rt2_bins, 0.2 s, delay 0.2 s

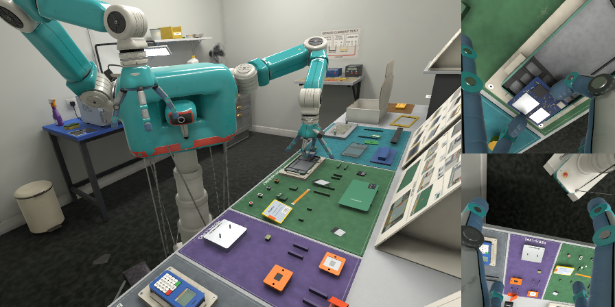R 396 -136 287, 0 0 -100, 0 100 0, 126, tips 0 -73 123, 72 0 123, 0 72 123, -72 0 123. L 279 426 30, 1 1 -100, 57 -82 0, 39, tips 0 26 111, 86 0 117, 0 -26 111, -87 0 116. Base. Camera 1071 -145 447, -88 29 -39, 34 94 -7

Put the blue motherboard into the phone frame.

0 128 128 128 128 128 128 0 128 128 128 128 128 128 128 128 128 128 128 128 128 128 128 126 128 127 206 128 128 128 128 128 128 128 128 128 128 128 128 128 128 128
